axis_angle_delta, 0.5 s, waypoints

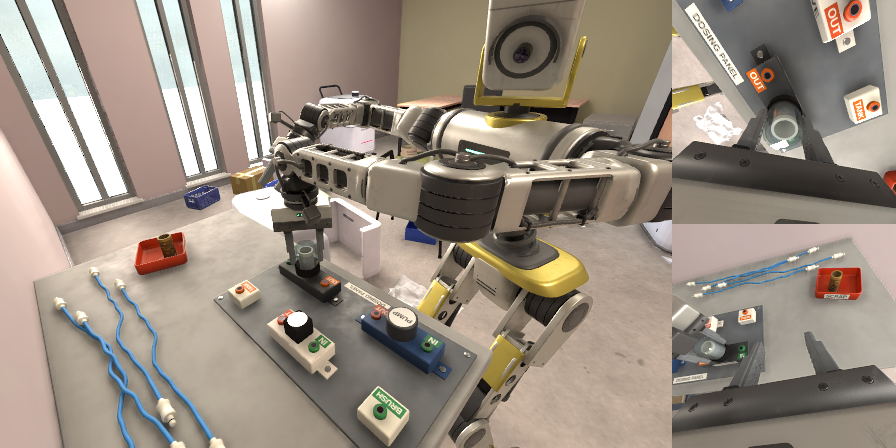R 464 -293 170, 71 31 -64, 40 -92 0, 56. L 451 -93 75, 0 -1 -100, 95 -32 0, 46. Base. Camera 593 416 426, -34 -81 -47, -91 40 -4

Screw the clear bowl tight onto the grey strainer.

right position: 0.0 0.0 0.0
left position: 0.1 0.0 -0.1; rotation: 0.01 -0.01 -1.00 63.3; gripper: 3.6
base: 0.0 0.0 0.0
